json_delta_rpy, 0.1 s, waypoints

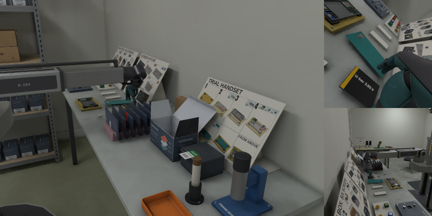R 708 380 846, 4 5 -100, -32 95 4, 90, tips 15 -7 122, 24 99 121, 6 98 123, -9 31 78, -18 32 70. Base. Camera 645 -1088 1345, 16 92 -35, 99 -16 2

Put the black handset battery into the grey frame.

{"arm": {"position": {"x": -0.1, "y": -0.6, "z": -3.9}, "grip": 0.79, "thumb": {"thumb_x": -0.4, "thumb_y": 10.6, "thumb_z": 0.0}, "index": {"index_x": 0.1, "index_y": -6.9, "index_z": 2.2}, "middle": {"middle_x": 0.1, "middle_y": -6.9, "middle_z": -0.1}, "ring": {"ring_x": 0.0, "ring_y": -0.2, "ring_z": -1.3}, "little": {"little_x": 0.3, "little_y": 0.3, "little_z": 0.8}}, "base": {"forward": 0.1, "left": 0.1, "turn_left": 0.0}}
